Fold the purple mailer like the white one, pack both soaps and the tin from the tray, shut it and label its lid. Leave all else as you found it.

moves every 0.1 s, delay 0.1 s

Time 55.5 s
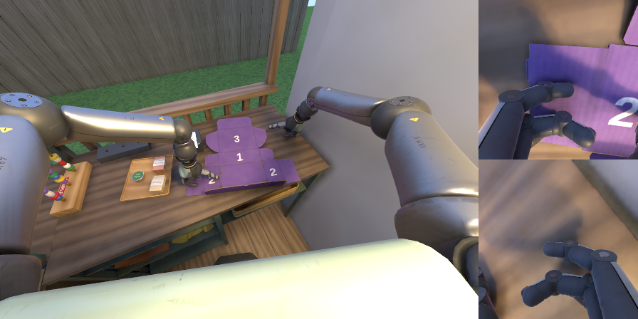C553 R562659419486593533596521482059t500402631i523492633m500479598r477492633e589563327 L446665344492600499599508515064t500603626i523507633m500522597r477507633e401552312 E493553

Ri500491491r500492491
Ri500495493r500495493
Ri500497494r500497494
Ri500499494r500498494
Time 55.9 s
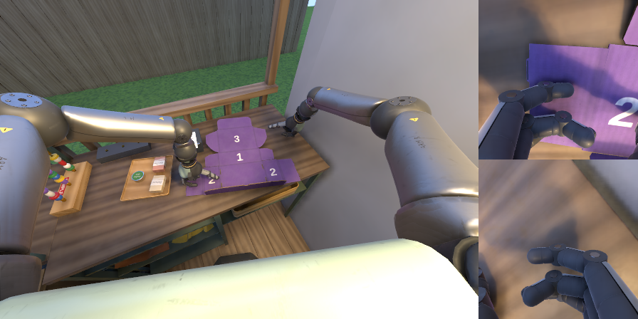C553 R562659419486593533596521482059t500402631i523479621m500479598r477479621e589563327 L446665344492600499599508515064t500603626i523507633m500522597r477507633e401552312 E493553

Rt500501501i500499495r500499495
Rt500502501i500499495r500499495
Ri500499494r500500494
Rr500500495
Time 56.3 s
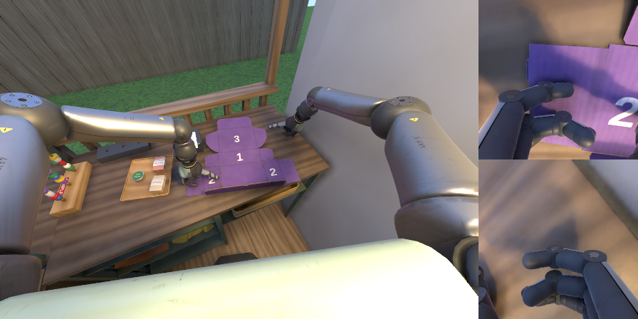C553 R562659419486593533596521482057t500404632i523478614m500479598r477477614e589563327 L446665344492600499599508515064t500603626i523507633m500522597r477507633e401552312 E493553

Rt500502501i500500495r500500495
R500503499i500500494r500500494
R500513498t500501500r500500494
R499524498i500500495r500500495
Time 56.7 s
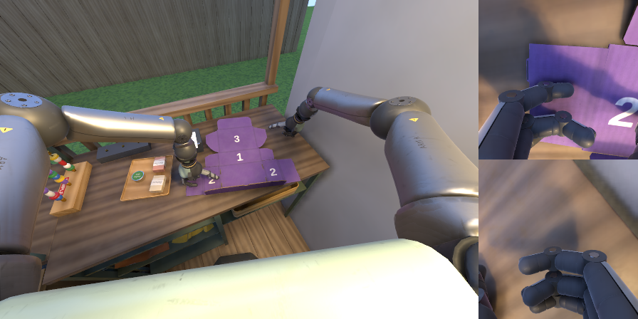C553 R562660419486593533596521482055t500406633i523477607m500479598r477477606e589563327 L446665344492600499599508515064t500603626i523507633m500522597r477507633e401552312 E493553

R495525498i500501495r500500495
R490519497i500501495r500501495
R484510496i500501495r500501495
R479503496i500501496r500501496
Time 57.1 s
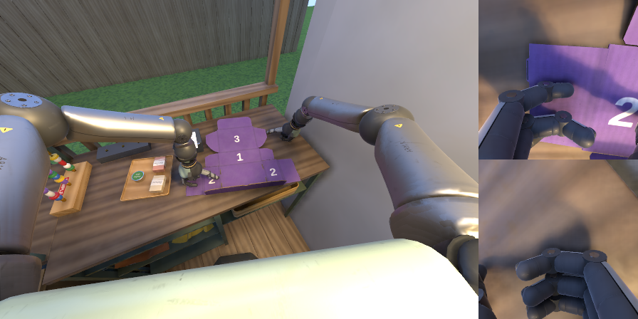C553 R559669418486593533596521481055t500406633i523478600m500479598r477478599e586569327 L446665344492600499599508515064t500603626i523507633m500522597r477507633e401552312 E493553

R481498495500499500500r500501496
R488491494499499500500i500500499
R495483493498498500500r500501500
R499478491498497500500t500501501r500500502
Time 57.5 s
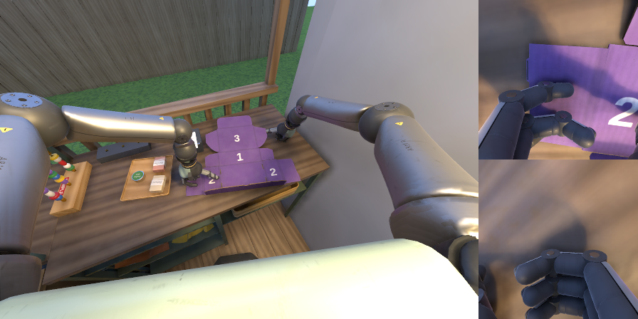C553 R552666415485594531596521483055t500406633i523479597m500479598r477479595e585567328 L446665344492600499599508515064t500603626i523507633m500522597r477507633e401552312 E493553

R502476489496495499500t500502502
R503474487494493498500t500503504
R503473486492490497500t500503503
R503474485491489497500
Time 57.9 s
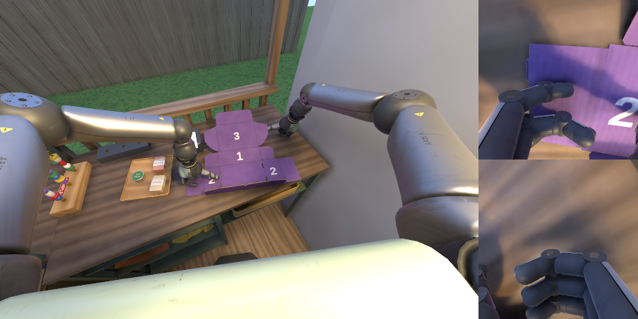C553 R553655410485596524598518490054t500407635i523478597m500479598r477479597e589560327 L446665344492600499598508515064t500603626i523507633m500522597r477507633e401552312 E493553

R502484490494493499500t500500499
R501495496497498500500t500494495
Rt500490491
Rt500490491
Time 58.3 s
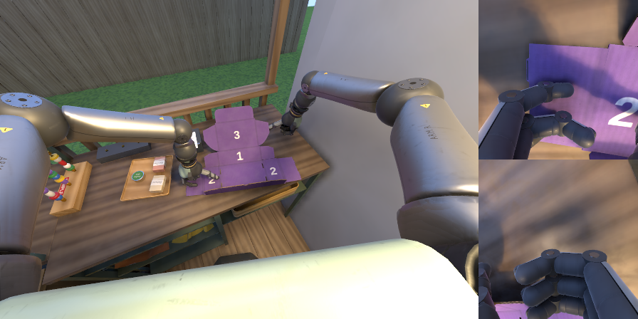C553 R554649407485598515599515496052t500408635i523478597m500479598r477479597e587554328 L446665344492600499598508515064t500603626i523507633m500522597r477507633e401552312 E493553

Rt500492492
Rt500498497
Rt500504503
R500500499t500510508
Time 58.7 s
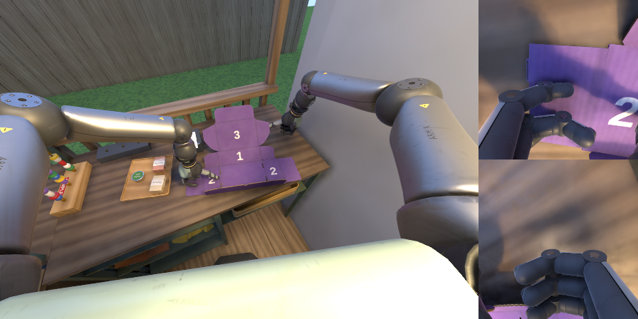C553 R554649407485598515599516496058t500403629i523478597m500479598r477479597e587554328 L446665344492600499598508515064t500603626i523507633m500522597r477507633e401552312 E493553

R500494493497495499500t500513511
R502486485492489499500t500513510
R500482480491486499500t500513509
R498483477492486499500t500507504
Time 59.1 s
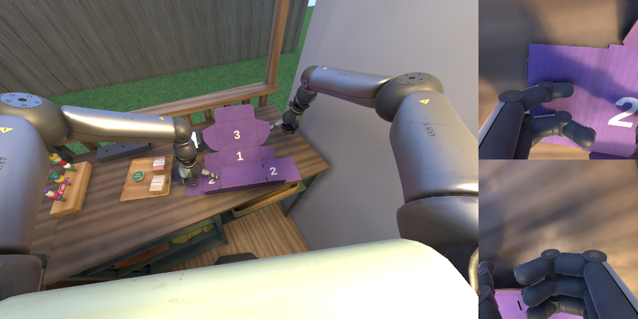C553 R554645403485599506599515506046t500415640i523478597m500479598r477479597e585551329 L446665344492600499599508515064t500603626i523507633m500522597r477507633e401552311 E493553

R493489473494485499500t500497498
R487494470497483499500t500484488
R481500467499488499500e509486495
R477504465t500484487
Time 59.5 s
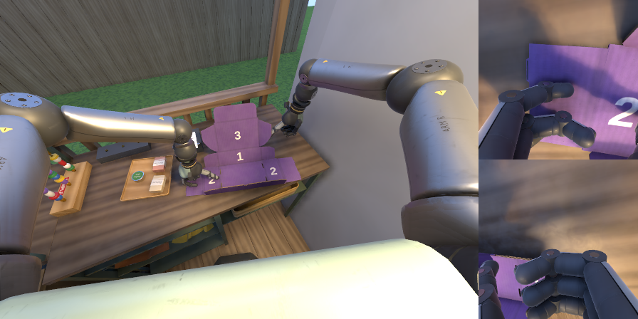C553 R550640391486599497595514527047t500414639i523478597m500479598r477479597e586545328 L446665344492600499598508515063t500603626i523507633m500522597r477507633e401552311 E493553

R484510462t500486488
R495516460t500487489
R504521462500499501500t500495497
R506522465t500503504
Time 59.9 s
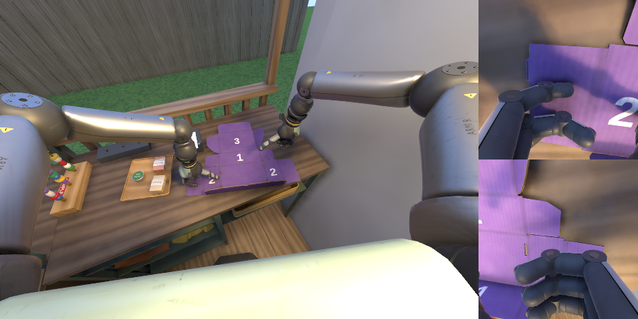C553 R545645375487599497595514529061t500400627i523478597m500479598r477479597e596545324 L446665344492600499599508515063t500603626i523507633m500522597r477507633e402552312 E493553

R506521470499499500500t500506506
R505519476t500506506
R503513485
Rt500503502
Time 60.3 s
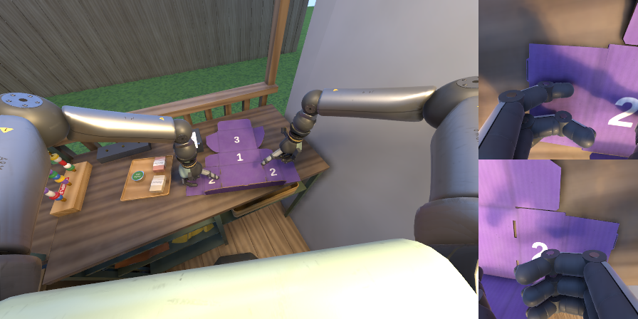C553 R547653363487599496594514530057t500403631i523478597m500479598r477479597e604549319 L446665344492600499599508515063t500603626i523507633m500522597r477507633e401552312 E493553

Rt500502501
hold
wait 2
Ri500503509r500502509
Ri500506512r500506512
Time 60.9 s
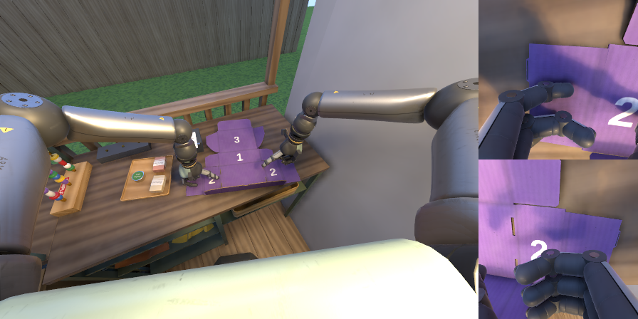C553 R547653362487599496594514530055t500406633i523478598m500479598r477479597e605549319 L446665344492600499598508515063t500603626i523507633m500522597r477507633e401552312 E493553

Ri500506511r500506511
Ri500505509r500505509
Ri500503507r500503507
Ri500502506r500502506
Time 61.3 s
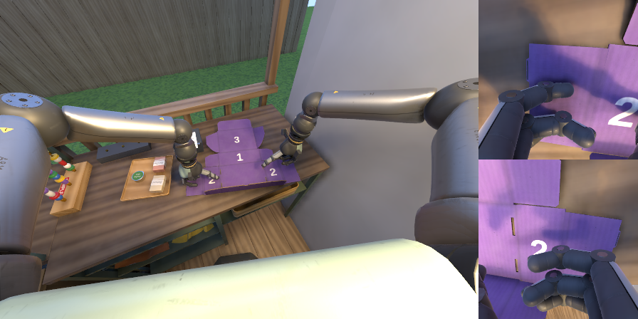C553 R547653362487599496594514530055t500406633i523484611m500479598r477484610e605549319 L446665344492600499598508515063t500603626i523507633m500522597r477507633e401552312 E493553

Ri500501506r500501506
Ri500501505r500501505
Ri500501505r500501505
Ri500501505r500501505
Ri500502505r500501505
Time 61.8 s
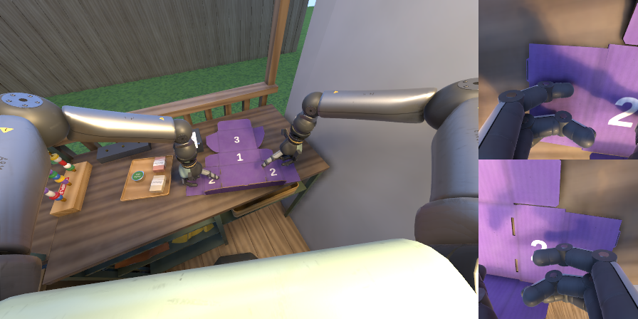C553 R547653362487599496594514530055t500406633i523486619m500479598r477486619e605549319 L446665344492600499598508515063t500603626i523507633m500522597r477507633e401552312 E493553

Ri500502505r500502505
Ri500502505r500502505
R503502500i500502505r500502505 L502510497 B500502500
R507502500i500502505r500502505 L506510497 B501506500
R510501499i500502505r500502505 L509510496 B501509500
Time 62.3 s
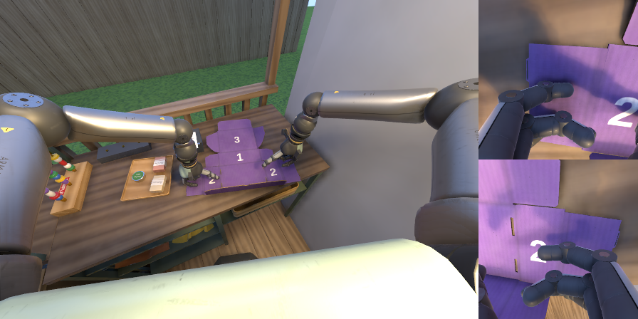C553 R548653362487599496594514530055t500406633i523489627m500479598r477489627e605549319 L447665344492600499598508515063t500602626i523507633m500522597r477507633e402552312 E493553

R510501499i500502505r500503505 L510511496 B501511500
R511501499i500503505r500503505 L510511496 B501511500
R510501500i500502503 L509510496e517501507 B502509500
R506501501t500498499 L505510496e515499506 B501505500
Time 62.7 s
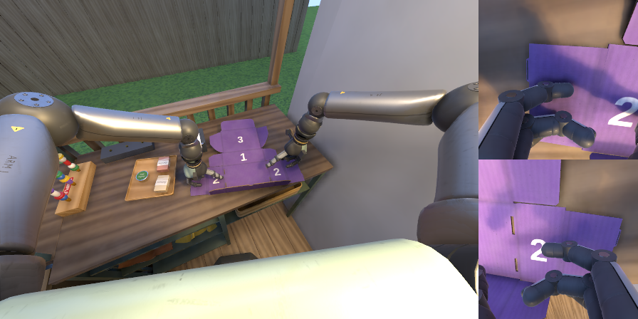C553 R552653362487599496594514530056t500405633i523492634m500479598r477492633e608549317 L451665345492600499598508515063t500602626i523507633m500522597r477507633e405552314 E493553

Rt500498500
Rt500498499
Rt500499499
R500501500
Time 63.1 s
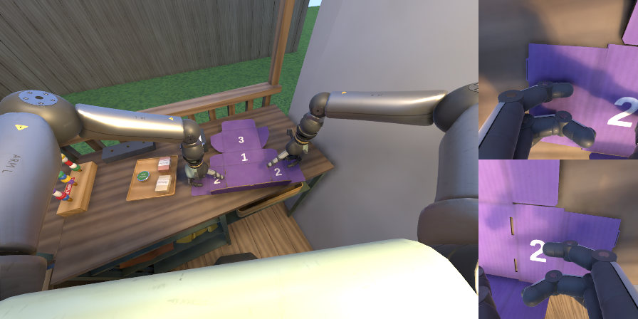C553 R553653363486599496594514530058t500403632i523493634m500479598r477493634e607549317 L452665345492600499598508515063t500602626i523506634m500522597r477506633e406552314 E493553

Rt500499498
hold
Rt500498499
Rt500499500
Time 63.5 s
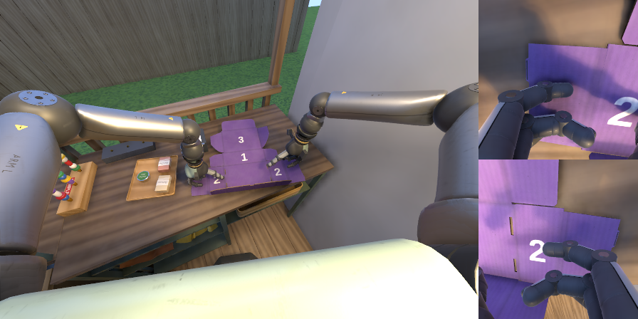C553 R553653363486599496594514530058t500403631i523493634m500479598r477493634e607549317 L452665345492600499598508515063t500602626i523506634m500522597r477506633e406552314 E493553

hold
Rt500501501
Rt500502501 L499502500500500500500
L499506499499500502500
